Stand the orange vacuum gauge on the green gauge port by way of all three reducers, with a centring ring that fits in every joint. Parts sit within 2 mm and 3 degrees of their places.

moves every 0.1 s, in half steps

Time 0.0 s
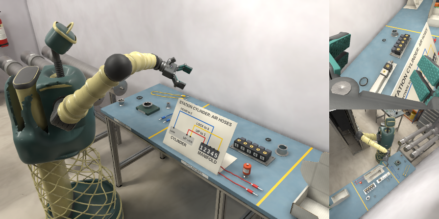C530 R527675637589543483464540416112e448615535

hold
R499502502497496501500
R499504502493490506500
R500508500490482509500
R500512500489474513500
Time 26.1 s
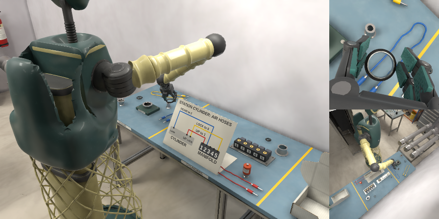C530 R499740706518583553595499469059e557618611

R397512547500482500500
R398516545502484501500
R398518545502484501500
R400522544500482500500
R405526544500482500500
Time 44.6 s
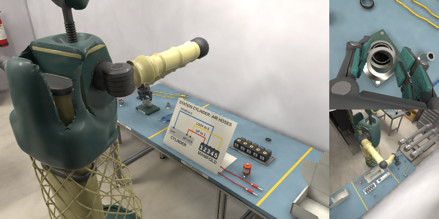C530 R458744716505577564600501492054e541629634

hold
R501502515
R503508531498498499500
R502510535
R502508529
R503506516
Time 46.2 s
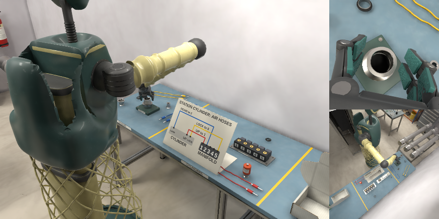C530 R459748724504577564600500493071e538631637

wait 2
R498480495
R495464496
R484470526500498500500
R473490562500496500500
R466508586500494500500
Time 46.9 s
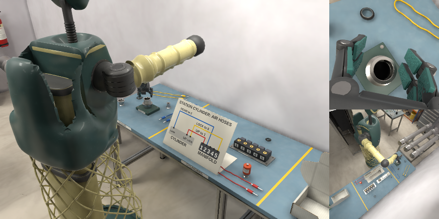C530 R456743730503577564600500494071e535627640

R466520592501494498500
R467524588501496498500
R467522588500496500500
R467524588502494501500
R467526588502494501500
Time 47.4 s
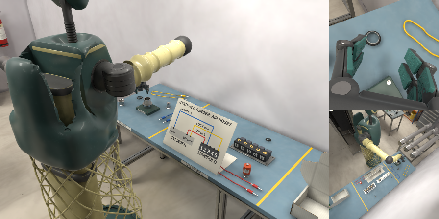C530 R447749754501577564600500499071e518632653

R469530582502494501500
R474532571
R484534543501498498500
R493530519501498498500
R499520504
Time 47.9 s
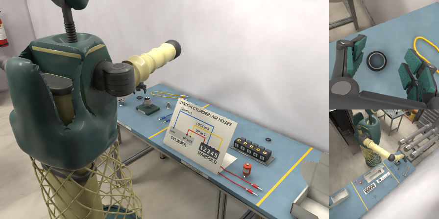C530 R441757769499577564600500502071e505640660

hold
hold
R496516505502500501496
R492530510502500501494e483522506
R492534510e480524508
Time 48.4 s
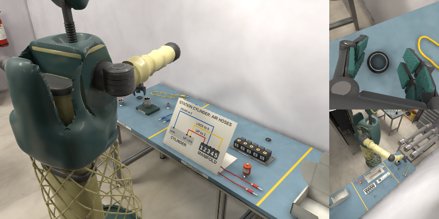C530 R440761770498576565600500503065e503644661

R495524509500500500496
R497518503
R497512501500500500494
R500512500
R500510500
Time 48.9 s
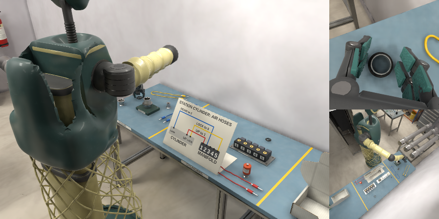C530 R439766772498576565600500503055e501648662

hold
hold
R500498500500500500489
hold
hold
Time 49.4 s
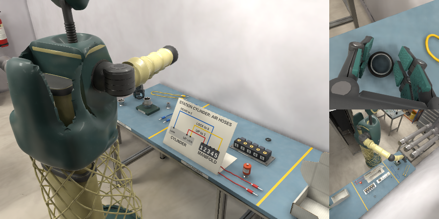C530 R439767772498576565600500503049e500648662

hold
R500500500500500500493
R500500500500500500504
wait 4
R501478496
R504452489500502500500
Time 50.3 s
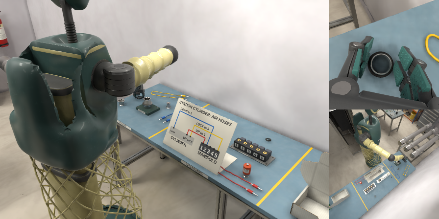C530 R439767772498576564600500503049e501647662

R514432469500504500500
R523428444500504500500
R531432428500504500500
R536440420500504500500
R538452414500506500500
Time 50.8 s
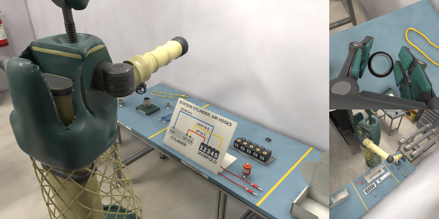C530 R446748757501576565600500499049e517632654

R540462408499506502500
R540470404500504500500
R543474403500504500500
R541476406498506499500
R537480418498506499500
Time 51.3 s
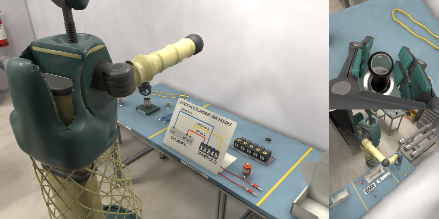C530 R457739731504576565600500494049e536625639

R523498449
R514516480
R505518498
R502508501500502500500
R501500498
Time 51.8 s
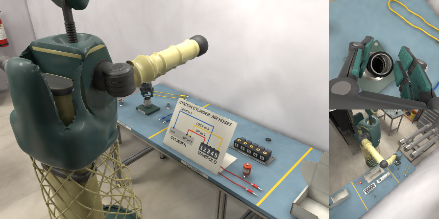C530 R461740725505576565600500492049e540626634

R499498497500500500500
R497500501
R491508501
R487512501e486506514
R489512500
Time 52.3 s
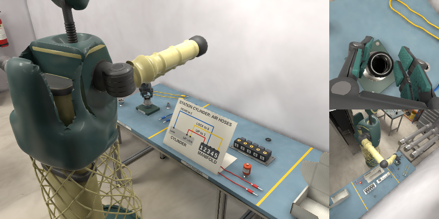C530 R459741725505576565600500492049e539627636

R494508500
R496508499500498500500
R500508500
hold
hold
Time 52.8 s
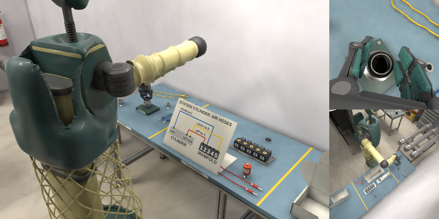C530 R459744725505576565600500493049e538629636

hold
hold
R498500499500500500517
hold
hold
hold
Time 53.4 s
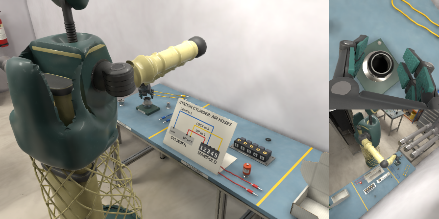C530 R459744725505576565600500493066e538629636

hold
hold
R497482497497502501500
R492466493494504504500
R481472499486510510500
R472490507477516515505
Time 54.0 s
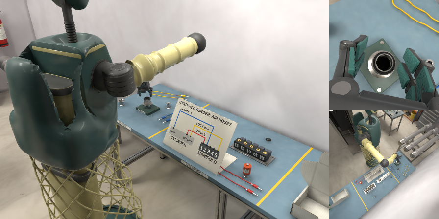C530 R456739724504581559599504488066e537624637

R468500516474520518500
R467506520474520518500
R466508517474520518500
R466508517473520520500
R468508518473518520500
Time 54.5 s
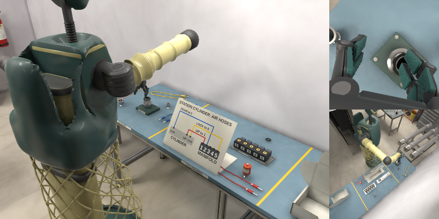C530 R447741729498593538593516467071e528621645

R467510520473518520500
R467510520473520520500
R465510519473520520504
R466508517474518518500
R468510518474518518500
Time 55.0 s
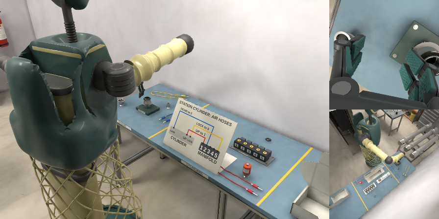C530 R438743734485598515582521446075e522629650

R467510520473520520500
R465510519473520520500
R467510520474520518500
R466510517476518519500
R465510519475520521500
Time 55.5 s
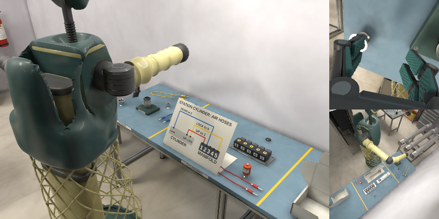C530 R429746739468595495567519428075e516643654

R467510520473520520505
R465510519474518518500
R465510519476520519503
R465510519476520519500
R465512519474520518500
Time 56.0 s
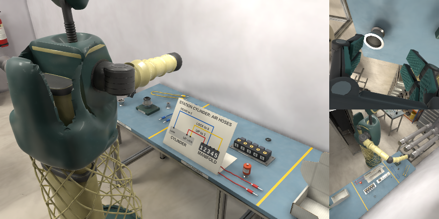C530 R421748744451585481551510415078e506657657

R466516517474518518500
R470518517479518518500
R479524511485512512500
R490528505493506506500
R493520502
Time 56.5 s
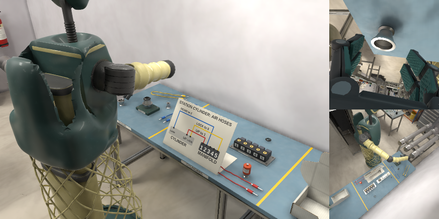C530 R414755747438574474539501408078e496669659

R499506502500502500500
hold
R501500498500500500500
R501496498
R500476500
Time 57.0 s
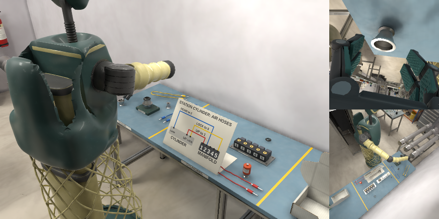C530 R414754747438574474539500408078e496670659

R500452500500500500522
R500440500
R500444500500500500534
R500458500
R500472500
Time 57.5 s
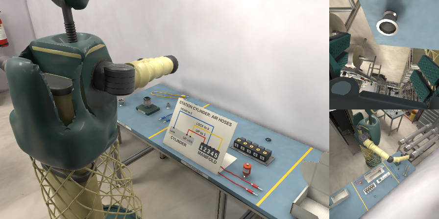C530 R414741747438575475539501408112e501662659

R498486499
hold
hold
hold
R501514498500508500488
R501530496500518500467
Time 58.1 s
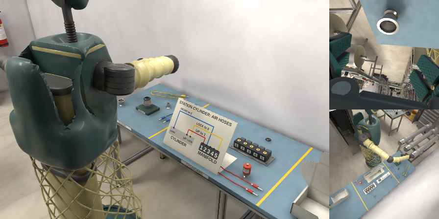C530 R414742747437574477535500406102e502661659

R503546493500524500500
R503554493500526500500
R502554494500520500500
R499544497500510500500
R498526499
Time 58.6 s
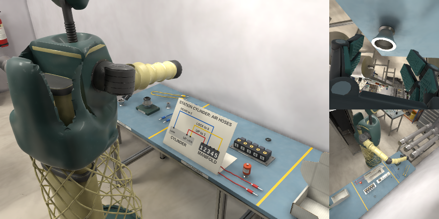C530 R415754746434574487520500402079e506668655

R500510500
hold
hold
R500474500
R500450500500500500522
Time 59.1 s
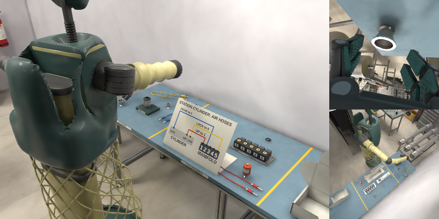C530 R415751746434574487519500402079e506668655

R500438500
R499446497500500500533
R500456500
R499472502
R497486501
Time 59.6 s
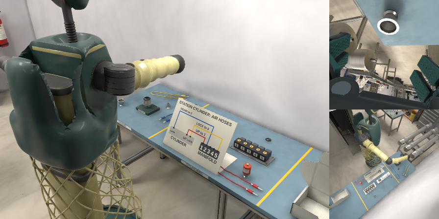C530 R415740746434574488519500402112e510660655

R498496499
hold
hold
R500516500500500500487
R500532500500500500467
R499548497
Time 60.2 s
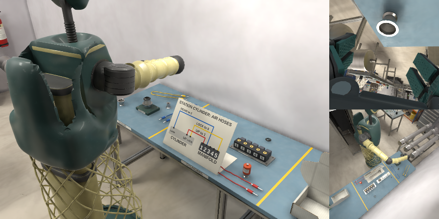C530 R415743746434574487519500402090e509661655

R500554500
R500552500
R500542500
R501524498
hold
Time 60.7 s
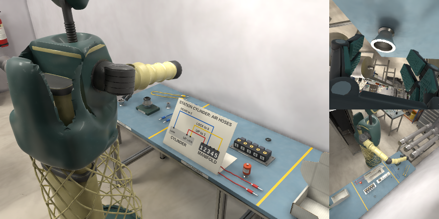C530 R415755746434574487519500402079e506669654

hold
hold
R499474502
R499450502500500500522
R500440500
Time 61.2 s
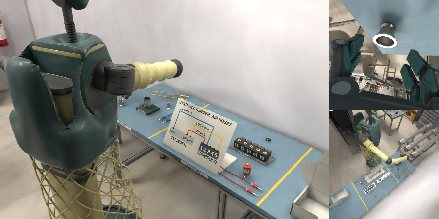C530 R415750746434574487519500402082e508665655

R499446497499500502530
R500456500
R500472500
R498486499
hold
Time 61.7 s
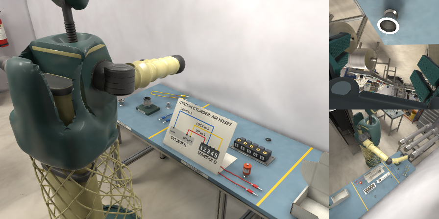C530 R415740746434574487519500402112e511660654

hold
hold
R499522502
R497548501501500498495
R492570499
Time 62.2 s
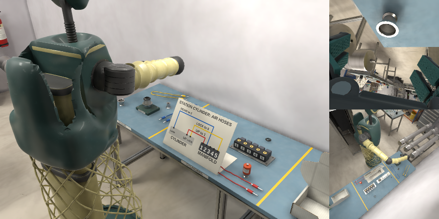C530 R415745746434574487519500402110e509663655

R489578500501500498472
R485570499
R484552498500500500474
R488534498
R493524497501500498494
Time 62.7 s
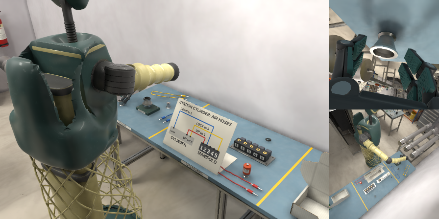C530 R411761746434574487519499402071e502673655

R494514500
R496512499500500500493
R498512499
R498510499
R498506499
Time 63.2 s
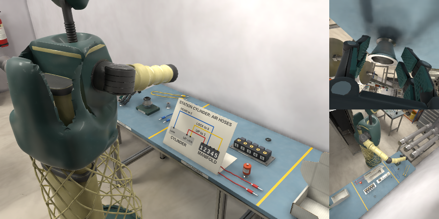C530 R410764746434574487520500402060e500675655

hold
R500500500500500500483
hold
hold
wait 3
R509486488504498495500
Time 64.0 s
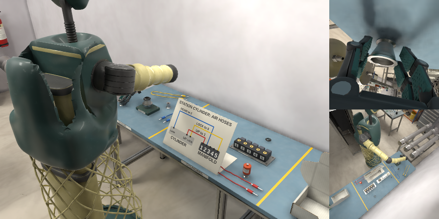C530 R410765746435574487519500402053e500675655

R518472475508494490500
R533466457513490483500
R544470439515484478500
R550476433518482475500
R549480431519482473500
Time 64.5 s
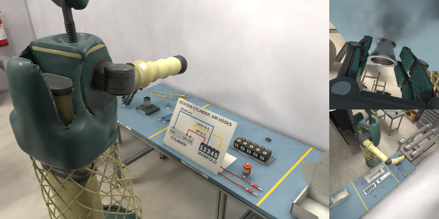C530 R419758733449586491530508405053e515658652

R552482430519482473500
R552484428519480473500e543414482
R552488428519480473500
R552490430517482472500
R552490430517482472500
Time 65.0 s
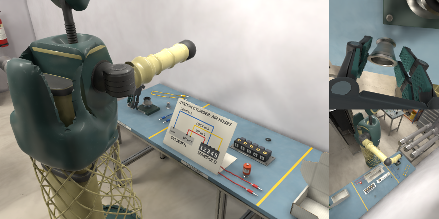C530 R433755714473596502548516414053e525634648

R550494429519482471500
R550496429519482471500e500430494
R552498430517482472500e503446491
R552502430519482473500e509462486
R550504429519482471500e511478487
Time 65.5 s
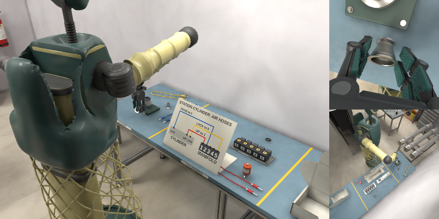C530 R446754697495599516564516425053e528617645

R550504429519482471500
R549506431519482471500
R550510429519482471500
R549512431519484471500
R548516433519484473500
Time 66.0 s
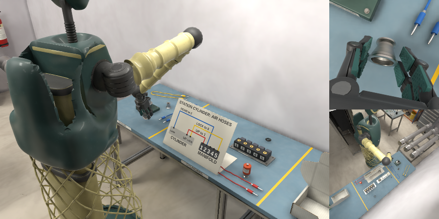C530 R461757676517591537580509441053e533618640

R545516436518484475500
R537514447517488478500e507528498
R525512460513492483500
R515510476507494488500
R513508483503496491500
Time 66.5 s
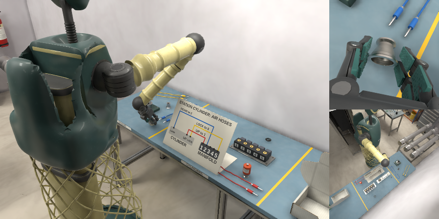C530 R470760664527582551587502451053e535625639

R509508486502496494500
R509508488504498495500
R507512492
R501514496
R498510499
